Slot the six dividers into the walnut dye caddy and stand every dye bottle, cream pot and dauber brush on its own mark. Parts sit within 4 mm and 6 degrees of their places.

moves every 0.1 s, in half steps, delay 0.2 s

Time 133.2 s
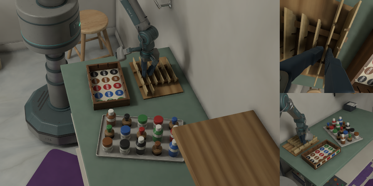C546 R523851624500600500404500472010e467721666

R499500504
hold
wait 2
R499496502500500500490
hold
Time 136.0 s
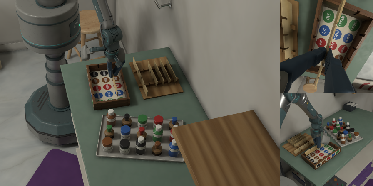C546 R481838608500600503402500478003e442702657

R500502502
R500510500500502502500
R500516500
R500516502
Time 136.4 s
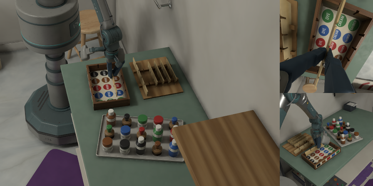C546 R481838608499600503402500478003e443703657

R500518502
R497520504
R500520502
R500516502
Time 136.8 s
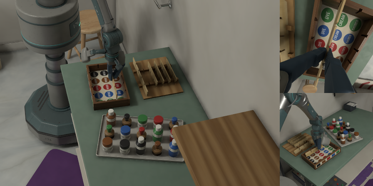C546 R481842608498600503402499479003e444705656

R500510498
R498506498498500500500
R498506498
R500510502496500499500
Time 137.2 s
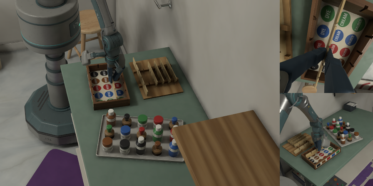C546 R481846608498600503402499479003e445708654

R500514502496500499500
R499516504496500499500
R497514504496500499500
R497512504
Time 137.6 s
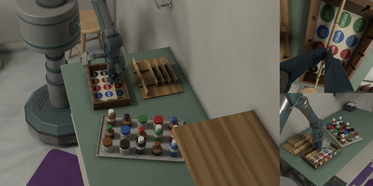C546 R481849608498600501402499479003e446709654

hold
R500500502
hold
hold
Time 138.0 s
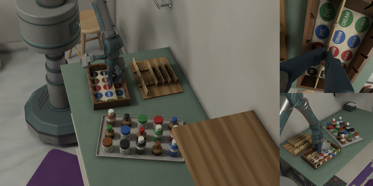C546 R481852608499600499402498479003e446711654

R500498502500500500510
R500498502500500500505
R500496502
hold
hold
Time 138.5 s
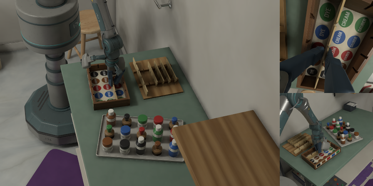C546 R481852608499600499402498479016e446711653

hold
R497492504
R495484503
R496464501
R500448502
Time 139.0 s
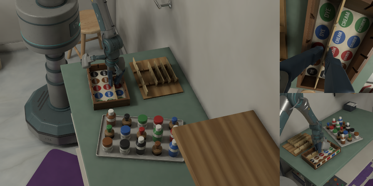C546 R481851608499600499402498479011e446711654

R511442506
R523450515500498500500
R549468522500496498500
R569484531500496498500
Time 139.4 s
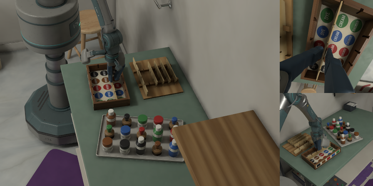C546 R481843608499600499402499479011e444705656

R588494538502496500500
R597496543500494500500
R599496543500494498500
R587500540500494498500
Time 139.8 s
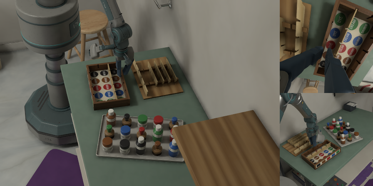C546 R494839613499600500403499476011e450705661

R567506529500496498500
R546516522
R524512513
hold
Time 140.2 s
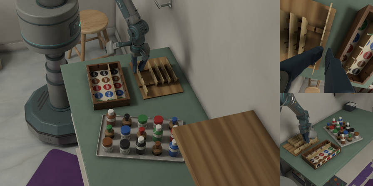C546 R512840621499600500404499473011e459710666

hold
hold
hold
R499508502501498498500
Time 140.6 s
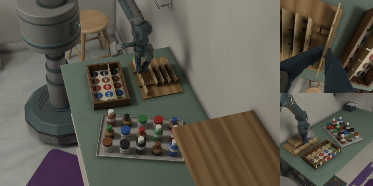C546 R515842622500600500404500472011e461712666

R498518501
R498530501
R499532502
R499532502
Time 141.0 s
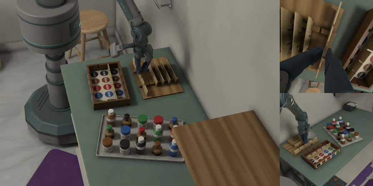C546 R515844622500600500404500472011e461713666

R501524502
R501516502
R503508503
R501502502
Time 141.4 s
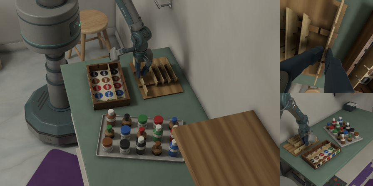C546 R515850622500600500404500472011e463718664

hold
hold
hold
R499498502500500500489
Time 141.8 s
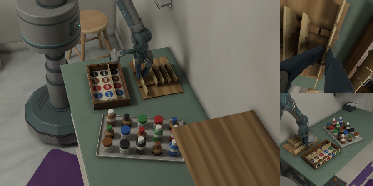C546 R516852622500600500404501472011e464719664

hold
hold
hold
hold
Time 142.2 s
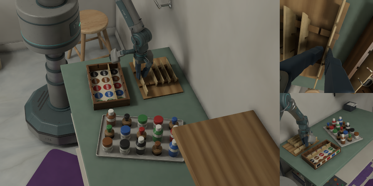C546 R516852622500600500404501472010e464719664

R499496504
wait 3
R499480502
R498460501
R498440501
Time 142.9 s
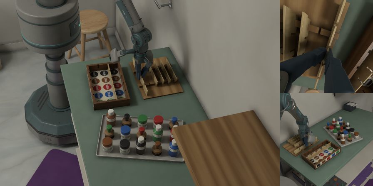C546 R516852622500600500404500472003e464719664

R494434500
R478442496
R458456487502502501500
R433474480
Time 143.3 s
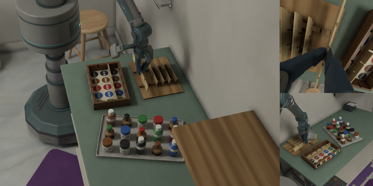C546 R515842622501600500404501472003e461712666

R416484473502504501500
R403492470502504501500
R397494466501504502500
R395494467501504502500
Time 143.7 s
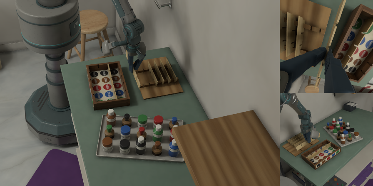C546 R504836618501600501404501473003e454705664

R397496466501504502500
R403496468501504502500
R412498473501504502500
R431506481
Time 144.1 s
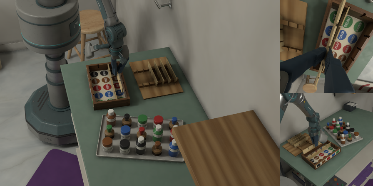C546 R484836610501600503403501476003e443701659

R452514486
R475512494
hold
R498496501
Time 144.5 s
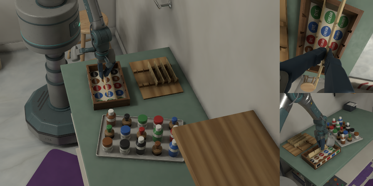C546 R469837605500600504403501478003e436700655

hold
hold
R497504503500502502500
R497512503
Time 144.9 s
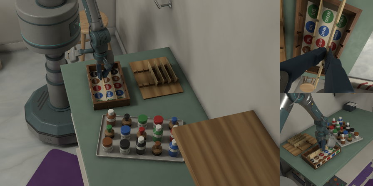C546 R468838605499600503403500477003e436700654

R499518504500502502500
R500518502
R500518502
R498520502
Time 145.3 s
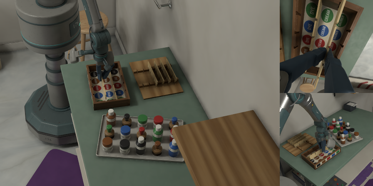C546 R468841605498600503402499479003e437702654

R497518504
R498516502
R500510500
R501508496
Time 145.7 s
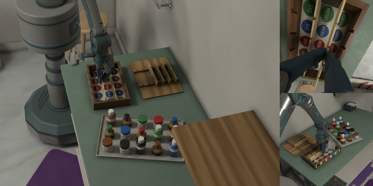C546 R468845605498600503402499479003e438705652

R500508498498500500500
R498510500496500499500
R500512502494500499500
R500514502
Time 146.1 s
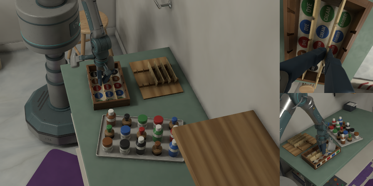C546 R468848605498600503402499479003e438707651

R500514502496500499500
R499512504
R499506504
hold
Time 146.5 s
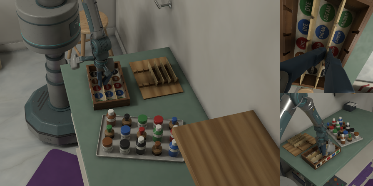C546 R468851605499600500402499479003e439708650

R498498502
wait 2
R500498502500500500510
R500498502500500500505
hold
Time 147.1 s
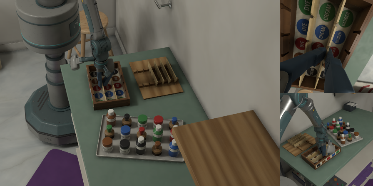C546 R468852605499600500402499479003e439709650

hold
R497496504
hold
hold
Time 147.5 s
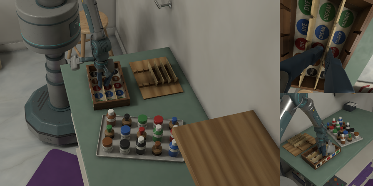C546 R468852605499600500402499479011e440709650

hold
R498492502500500500503
R496484501
R496464501
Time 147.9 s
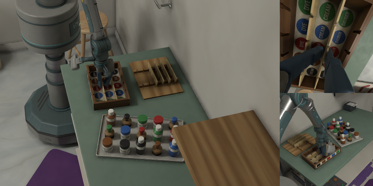C546 R468852605499600500402499479011e439709650

R500448502
R511442504
R524450511
R547468518
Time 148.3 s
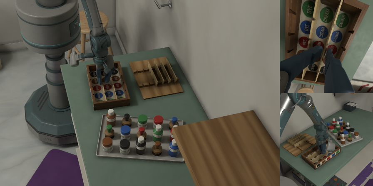C546 R468845605499600500402499479014e438704652

R569484524500498500500
R588494530500498498500
R599496535501498496500
R605496537501498494500
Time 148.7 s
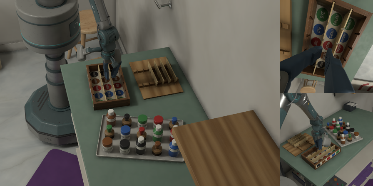C546 R479840608499600500402499478014e441702657

R606496538
R606496537501498496500
R606496538501496496500
R605496536501496494500
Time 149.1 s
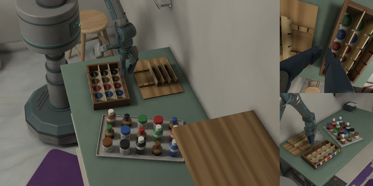C546 R500839615501600500403501477014e451706662

R605496535
R605496534502498494500
R606498536500498494500
R606496536500496494500
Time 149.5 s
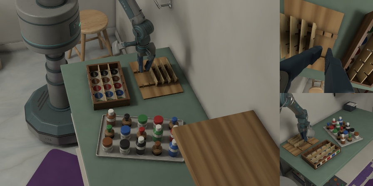C546 R521839622503600501403503475014e461712666

R604496537
R598496535501498496500
R587500530501498496500
R568508524
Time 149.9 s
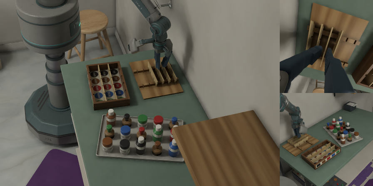C546 R543839629505600502404505473014e470722671

R547516518
R522512510499500497500
hold
hold
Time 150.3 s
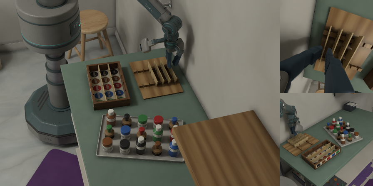C546 R556841633506600502404506472014e477733674

hold
R499498502
R499504504
R500514506
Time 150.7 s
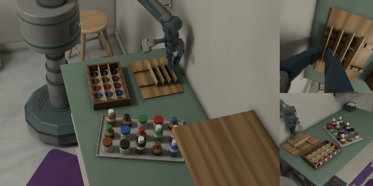C546 R556841633507600502404507472014e477734674

R499524508
R498532506498498499500
R499532504
R499528504
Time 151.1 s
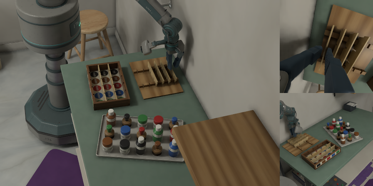C546 R556845634507600502404507472014e478736674

R501520503
R501512503
R501504503
hold
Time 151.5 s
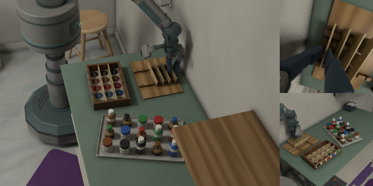C546 R556851634507600501404507471014e479740674

hold
R499498504500500500486
hold
hold
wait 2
